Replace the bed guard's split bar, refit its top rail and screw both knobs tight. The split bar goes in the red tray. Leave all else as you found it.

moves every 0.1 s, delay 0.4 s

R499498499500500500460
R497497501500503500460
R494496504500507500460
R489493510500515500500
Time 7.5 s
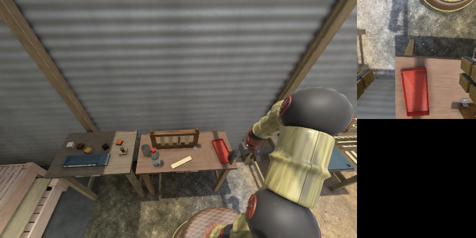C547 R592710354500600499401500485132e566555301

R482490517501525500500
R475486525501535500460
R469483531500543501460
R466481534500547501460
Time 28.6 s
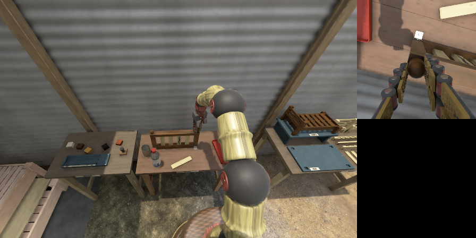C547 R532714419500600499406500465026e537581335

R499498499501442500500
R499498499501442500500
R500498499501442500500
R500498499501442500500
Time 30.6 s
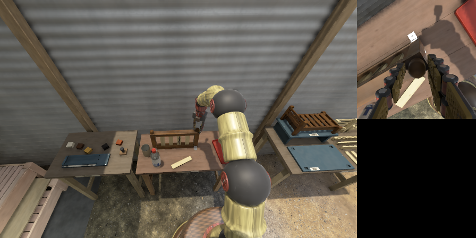C547 R532714419500600500586500449037e537581335

R500498499500558500500
R500498499499558500500
R500498499499558500500
R501498499500558501500
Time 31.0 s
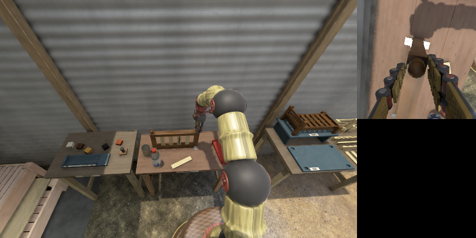C547 R532714419500600500520500402037e537581335

R501499499500557501500
R501499499500557500500
R500498499500557500500
R500498499500558500500
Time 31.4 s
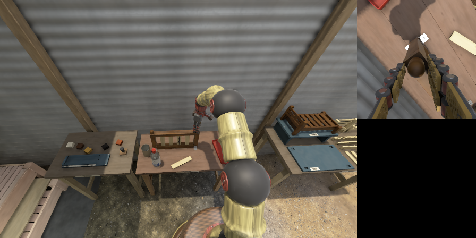C547 R532714419500600500441500420037e537581335

R500498498500558501500
R500498499500558501500
R501498499500558501500
R501498499500557500500
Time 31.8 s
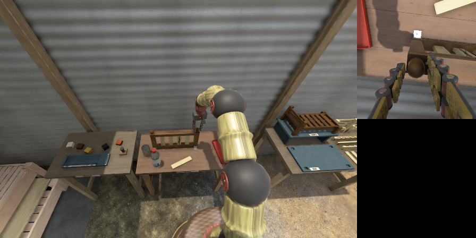C547 R532714419500600500401500489037e537581335

R501499499500557500500
R500498499500558501500
R500498499500558501500
R500498499500557501500
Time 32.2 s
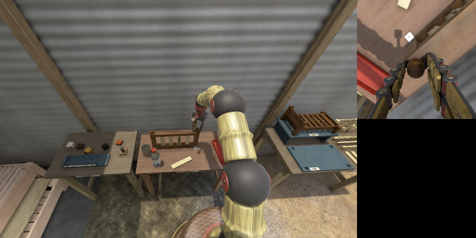C547 R532714419500600500426500567037e537581335

R500499499500557501500
R501498499500558500500
R501498498499558500500
R500498499500556501500
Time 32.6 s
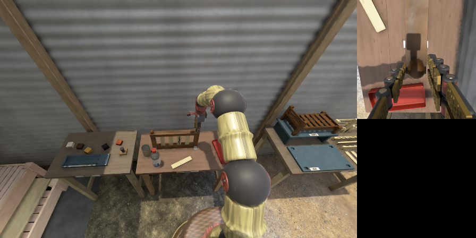C547 R532714419500600500499500600037e537581335

R500499499500549501500
R501498499500539500480
R501498499500523500500
R500498499500510500500
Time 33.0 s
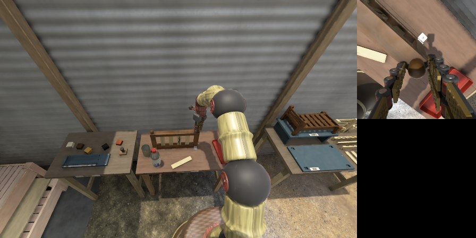C547 R532714419500600499574500568037e537581335

hold
hold
hold
hold
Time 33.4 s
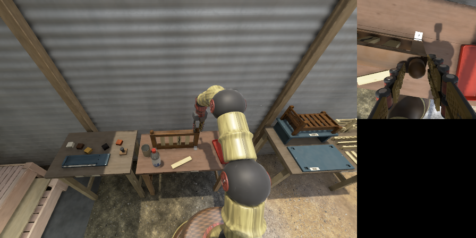C547 R532714419500600500596500527036e537581335

hold
R500498499500488500500
R500497499501474500500
R500496499501460500500
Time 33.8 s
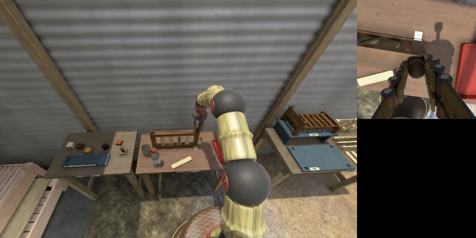C547 R532714419500600500597500526027e537581335

R500496499501449499500
R500495499501444499500
R500494499501443499500
R500494499501442499500
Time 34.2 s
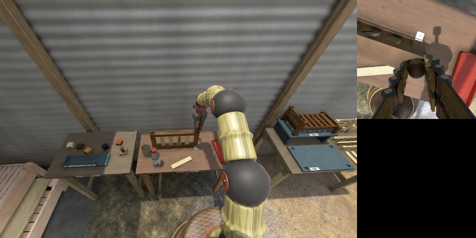C547 R532714419499600500587501548026e537581335

R500493499501442500500
R500493499501442500500
R500493499502442500500
R500493499502443500500
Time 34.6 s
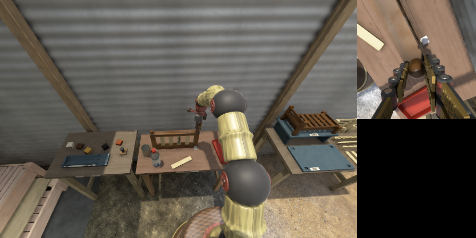C547 R532714419500600499526501597026e537581335

R499493500502443500500
R499493500501442500500
R499493499501442500500
R499493499501442501500
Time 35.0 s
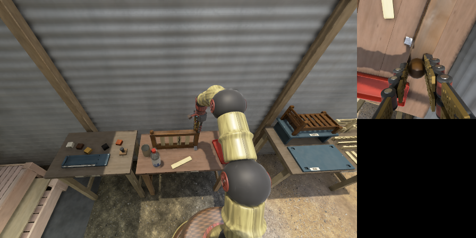C547 R533714418500600499445501584026e537580334

R499493499501443501500
R499493499501443500500
R499493499500442500500
R499493499500442500500
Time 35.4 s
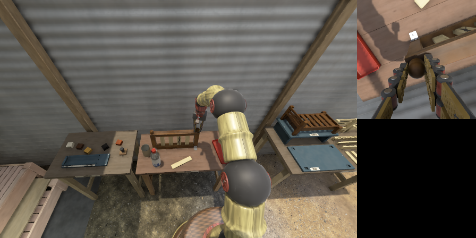C547 R533714418501600499401501516026e537580334

R499493499500442500500
R499493499500443500500
R499493499500443500500
R499493499500442500500
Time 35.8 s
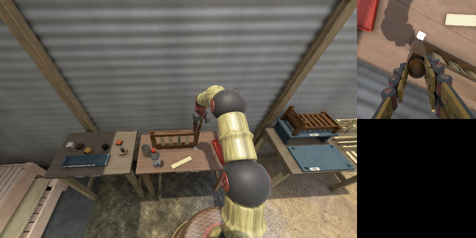C547 R533714418500600500422500437026e537580334

R499493499500442500500
R499493499501442500500
R499493499501443500500
R500493499501443500500
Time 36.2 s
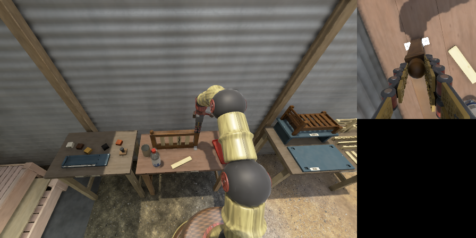C547 R533714418500600500494500400026e537580334

R500493499500444500500
R500493499501453499500
R500493499501465500500
R500493499500480500500
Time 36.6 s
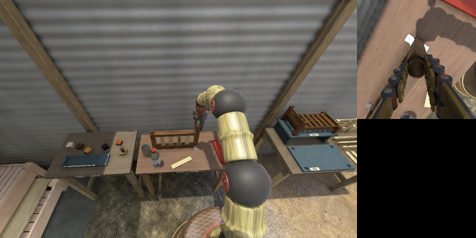C547 R532714419500600500570500428026e537580334

hold
hold
hold
R500493499500501500510
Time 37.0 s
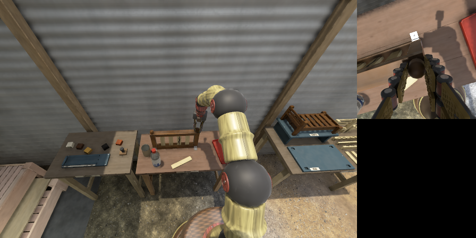C547 R533714419499600500598501481026e537580334

hold
R500493499500501500500
R500495499500503500500
R500503497499509500500
R500503499499518500500
R500501499500534500500
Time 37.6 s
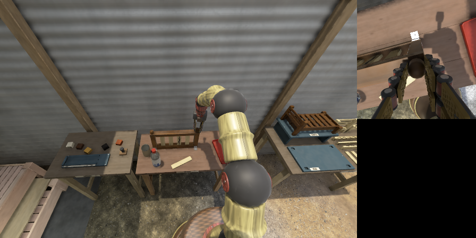C547 R533713419500600500599500483028e537580334

R501499498500548500500
R501499498500556500500
R501499499500558500500
R500499499500558501500
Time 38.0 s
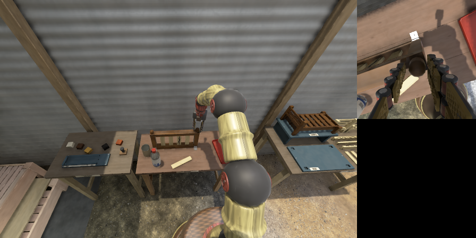C547 R532713420500600500595500470037e537580335

R500499499500557501500
R501499499500557500500
R501499498500558500500
R500499499500558501500
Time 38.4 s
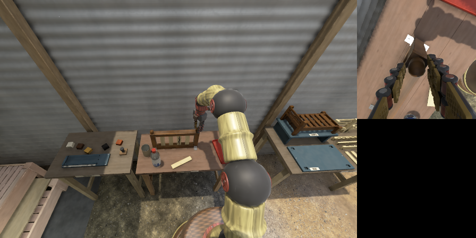C547 R533713419500600500549500413037e537580335

R500499499500558501500
R501499499499557501500
R500499499499557500500
R500499499500558500500
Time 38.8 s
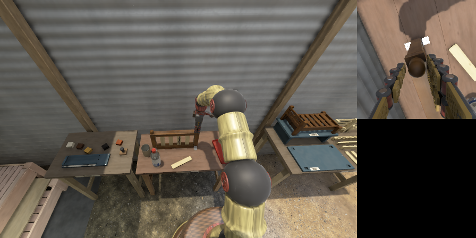C547 R533713419500600500469500405037e537580335

R500499499500558500500
R501498498500558501500
R501498499500557501500
R501498499500557501500
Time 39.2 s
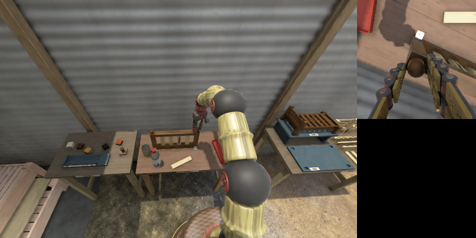C547 R532714419500600500409500459037e537581335

R500498499500558500500
R500498499500558500500
R500498499500558501500
R501498499500557501500
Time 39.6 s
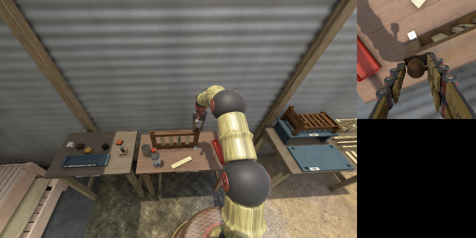C547 R532714419500600500409500540037e537581335

R501499498500557500500
R501499499500558500500
R500498499500558501500
R500498499500558501500
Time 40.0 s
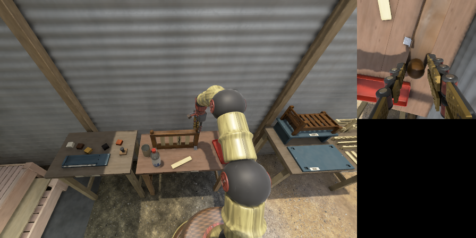C547 R532714419500600500469500595037e537581335

R500498499500556501500
R500498499500549500500
R501498499500539500480
R501498499500523500500
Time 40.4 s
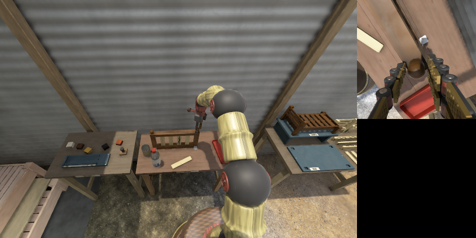C547 R532714419500600500549500587037e537581335

R500499499500509500500
R500498499500502500500
hold
hold
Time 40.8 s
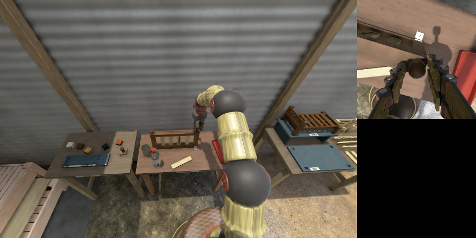C547 R532714419500600500594500534037e537581335

hold
hold
R500497499500488500500
R500497499500475500500
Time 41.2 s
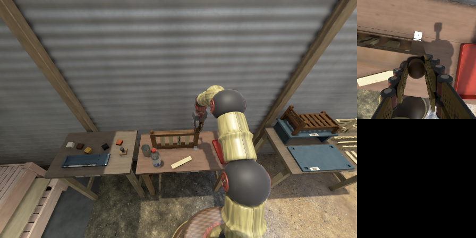C547 R532714419500600500597500526027e537581335

R500496499500460500500
R500495499500449500500
R500495499500444500500
R500494499501443500500
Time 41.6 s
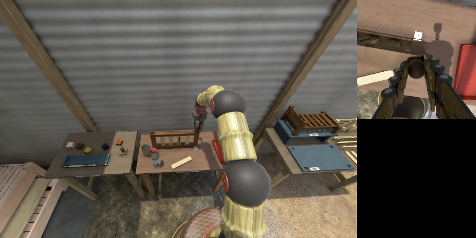C547 R532714419500600500595500532026e537581335

R500493499501442500500
R500493499501442500500
R500493499501442500500
R500493499501442499500
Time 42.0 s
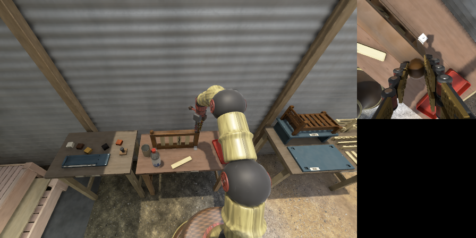C547 R532714419500600500554500584026e537581335

R500493499501442500500
R500493499501443500500
R500493500501443500500
R500493500501442500500
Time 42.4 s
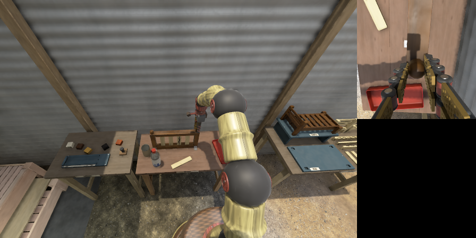C547 R532714418500600499474501597026e537580334

R500493500501442500500
R500493500501442500500
R499493500501442500500
R499493500501442500500
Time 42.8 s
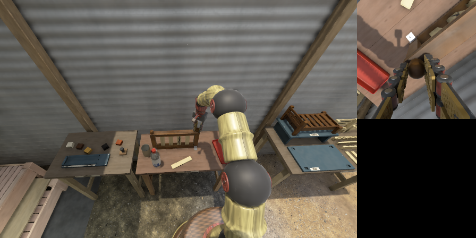C547 R533714418500600499411500546026e537580334

R499493500501443500500
R499493499501443500500
R499493499501442500500
R499493499501442500500
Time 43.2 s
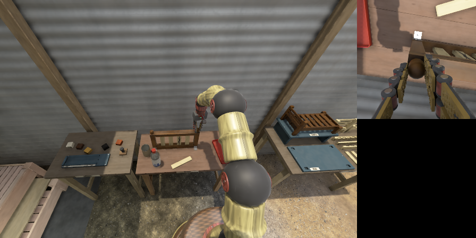C547 R533714418500600499406500465026e537580334

R499493499501442500500
R499493499501442500500
R499493499501442501500
R499493499501443501500
